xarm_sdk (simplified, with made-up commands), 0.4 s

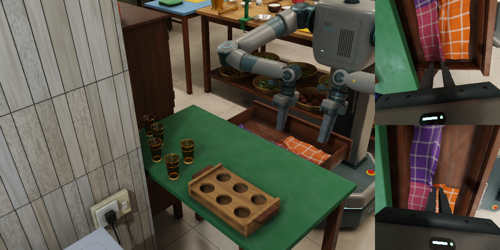R 481 -25 724, 14 -3 -99, -99 0 -14, 8. L 501 201 772, 34 0 -94, -94 1 -34, 22. Base. Camera 1695 837 1648, -53 -67 -52, -76 65 -7
right.set_servo_cartesian([480.8, -24.8, 723.7, -171.7, -1.8, -90.5])
right.set_gripper_position(53)
left.set_servo_cartesian([501.4, 201.1, 772.2, -160.2, 0.1, -90.5])
left.set_gripper_position(147)
base.move(0.0, 0.0, 0.0)

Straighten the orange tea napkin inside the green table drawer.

right.set_servo_cartesian([470.5, -34.4, 670.8, -179.8, -3.1, -90.6])
right.set_gripper_position(73)
left.set_servo_cartesian([501.4, 201.3, 772.2, -160.2, 0.1, -90.5])
base.move(-0.1, 0.0, 0.0)
